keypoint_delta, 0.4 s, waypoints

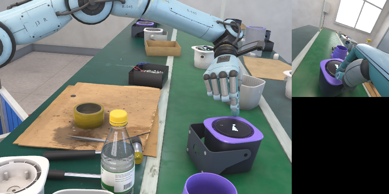R 248 324 691, 14 88 -45, -46 -34 -82, 0, tips 18 50 146, 20 61 149, 7 54 75, -12 51 67, -26 50 61. Camera 448, 2 40 92, 100 -5 0

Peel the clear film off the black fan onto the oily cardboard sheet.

R500500500t508541476i514445456m500499500r500500500l501499501
